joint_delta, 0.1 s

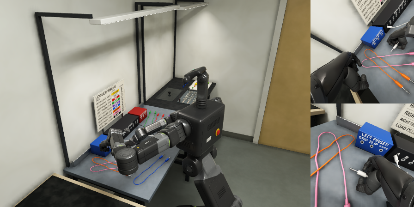R joints 59 -4 -89 61 33 -46 73, 498 188 817, -8 30 -95, 97 26 0, 13, tips 17 27 106, 17 66 107, 6 44 74, -10 40 66, -21 39 59. L joints 64 89 -72 121 64 -51 36, 405 383 998, 0 0 -100, -100 9 0, 17, tips 17 -25 106, 17 -69 108, 6 -44 74, -10 -40 66, -22 -39 59. Torso joints 357. Base. Camera -659 1140 1947, 60 -68 -43, -75 -66 -1

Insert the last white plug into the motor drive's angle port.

R498498500496498503500494t501507498i501494498m500500498r500500498l500500500 L500500500500500500500499t500500500i500500500m500500501r500500500l500500500 B500500500
